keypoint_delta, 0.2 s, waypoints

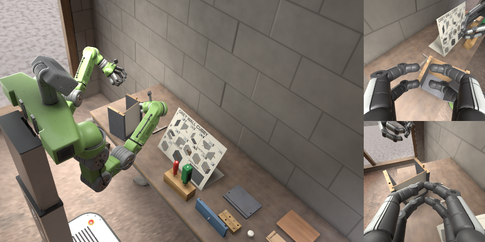R -108 1231 1453, -32 58 75, 92 0 39, 0, tips 18 -7 146, 18 6 146, -18 7 146, -18 -6 146. L -259 1203 1642, 76 64 -12, -16 0 -99, 17, tips 18 17 131, 18 -16 131, -18 -16 131, -18 17 131. Base. Camera 2340, 6 67 74, 100 -8 0

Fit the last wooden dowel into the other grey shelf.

R531511456512504505536504506t500491500i500510501m500509500r500490500 L500499499502500504500500495t500500499i500500500m500500500r500500500 B500500500
